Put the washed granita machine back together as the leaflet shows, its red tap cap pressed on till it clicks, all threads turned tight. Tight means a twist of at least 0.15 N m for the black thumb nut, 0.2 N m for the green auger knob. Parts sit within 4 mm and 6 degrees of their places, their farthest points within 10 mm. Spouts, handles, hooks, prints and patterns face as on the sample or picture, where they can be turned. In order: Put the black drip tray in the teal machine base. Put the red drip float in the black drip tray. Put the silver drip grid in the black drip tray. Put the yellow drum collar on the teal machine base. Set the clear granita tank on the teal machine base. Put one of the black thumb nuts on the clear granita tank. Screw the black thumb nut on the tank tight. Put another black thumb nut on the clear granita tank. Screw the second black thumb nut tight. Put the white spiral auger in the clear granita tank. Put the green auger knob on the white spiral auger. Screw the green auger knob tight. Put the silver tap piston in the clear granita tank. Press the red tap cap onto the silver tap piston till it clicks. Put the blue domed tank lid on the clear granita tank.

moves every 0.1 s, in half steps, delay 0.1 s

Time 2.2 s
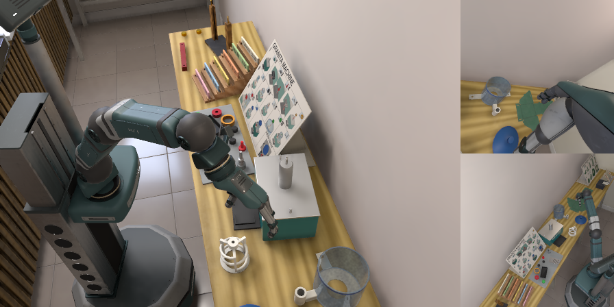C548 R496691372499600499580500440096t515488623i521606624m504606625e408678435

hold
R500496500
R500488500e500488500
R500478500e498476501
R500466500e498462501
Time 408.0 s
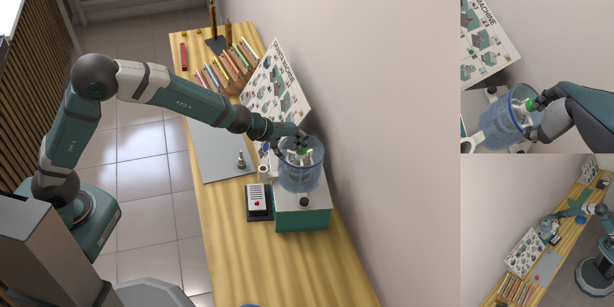C548 R527722448524597494589480541040t515520625i523571625m506579627e420627417

R503502501i501505501m501500500
Ri501506501m501499500
R502502504m500498500
R502502514500498500500m500497500
R504504524500496500500i501507501m500497499
R510504528500496500500m500498499
R518504527500496500500i501509501
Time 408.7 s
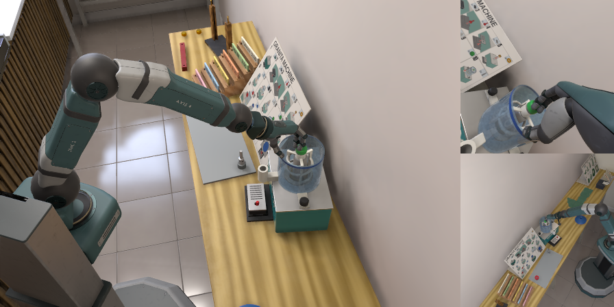C548 R527722450525597494588480543038t514518625i523571625m506573625e421627418

R528504519
R532506508500500500500t503509499i500500499
R532508497500502500500t504515499i500496499
R529510487501504497500t503521498i499495499
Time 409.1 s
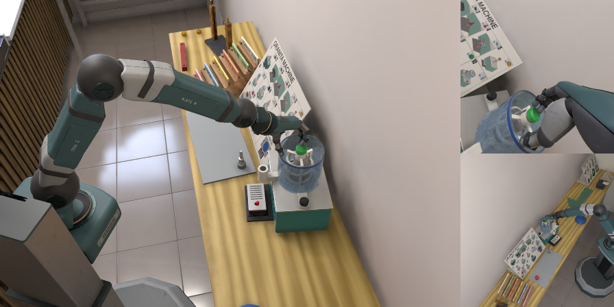C548 R530721453524597494588481544056t514505625i524579626m506574625e423629419

R524510481501504497500t500526498
R511506476501504497500t499508499
R493500473499504498500t499498501i500498500
R483500475t499494501
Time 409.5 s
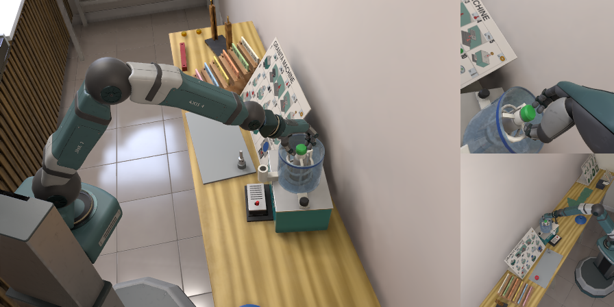C548 R534723449524597493589481541034t516526623i524577625m506574625e425630417

R478502483500502500500i500495500
R471504493i499492500
R469504504499498503500i499488499
R470504515499496503500i499483498
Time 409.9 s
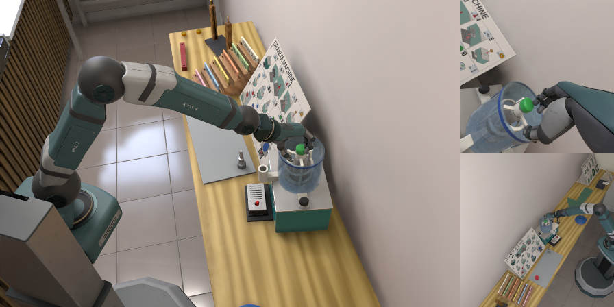C548 R531722446525597494590479539043t515521624i524583626m506574625e421627416

R482506523499494503500i500486498
R495508528499494503500i500490498
R505508528
R514506527500496500500i500503501
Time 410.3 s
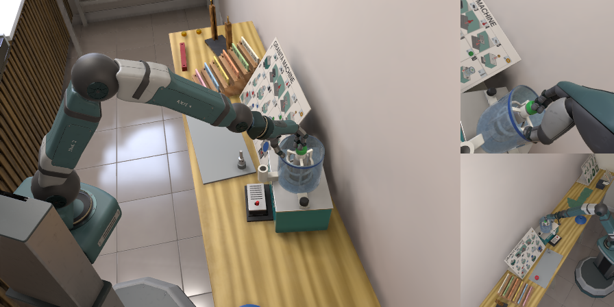C548 R527722450525597494588480542035t514521624i523567624m506574625e420627417

R522504517i501507502
R527502506
R527504493499502503500i500508501m500501501
R523504484501504502500
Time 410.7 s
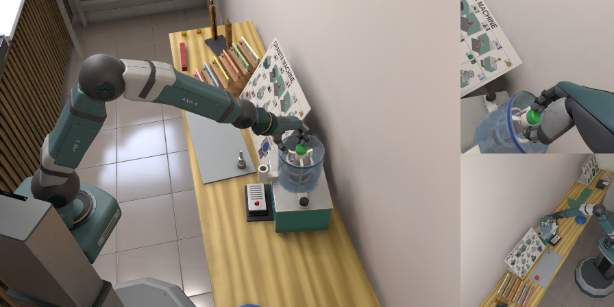C548 R532722453525597494588480544037t515521624i524572626m506573625e424630419

R514502477500506500500i500501499
R505504472i500499500
R495500472500504500500
R485500474
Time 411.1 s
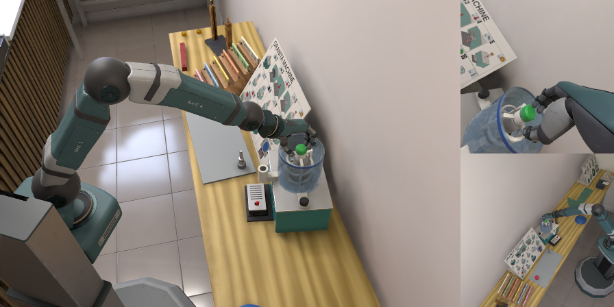C548 R534722449525597494589480541039t515521624i524576625m506574626e425630418

R477502482i499495500
R473504492i499493499
R471504504499498503500i499488499
R471504513499496503500i500485498
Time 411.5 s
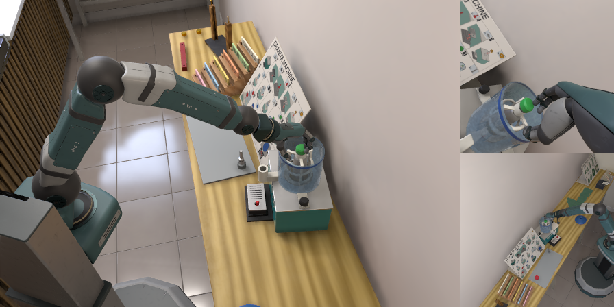C548 R530722446525597494589479540042t515521624i524581626m506574626e421627416

R483506512i500489499
Ri500491499
Ri500493499
hold
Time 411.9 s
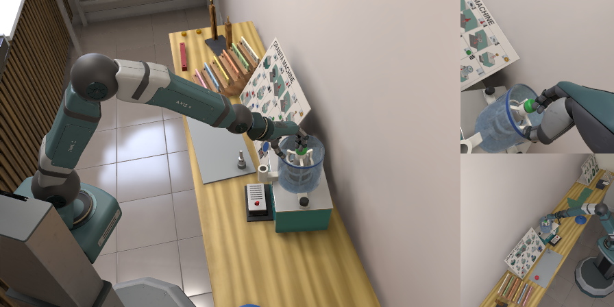C548 R528722448525597494589479541038t515521624i523572625m506574626e420627417

Ri500497499
Ri500505501
Ri500506501
Ri500505501
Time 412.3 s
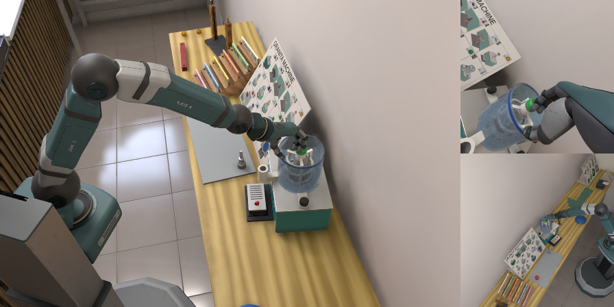C548 R527722448524597494589480541036t515521624i523569625m506574626e420627417

Rt500499501i501504501
R492502497
R484500494t500504501i501497501m500494500
R488490497494496502500t500506500i500495500
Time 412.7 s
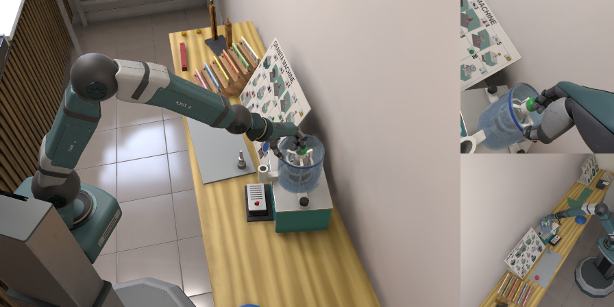C548 R526723447524597494589480541037t515521625i524572626m506573626e419626416

R496478502486488504500t500507500i500493500m500494500
R501472508469470509500t500504499i499497499m500498499
R501472513452452514500t501508498i499496499m500496499
R498476516444438517500t500501500i500499500m500498500
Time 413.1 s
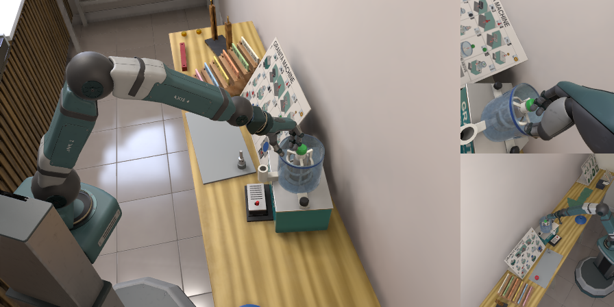C548 R525718447522596482583492556025t515527624i524566625m506567625e418625416

R498484516443432520500
R495494513444426522500i501501500
R494498511447422523500i500501500
R492502508451418523500
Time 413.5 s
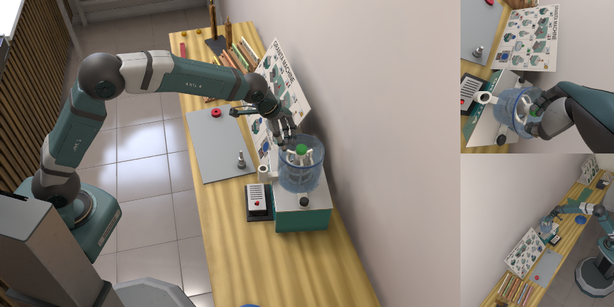C548 R524715449527585454538535586023t515528625i524565625m506566625e424630421

R491506504456416525500
R489512500460414528500
R490516498465412530500
R492524492471410530500
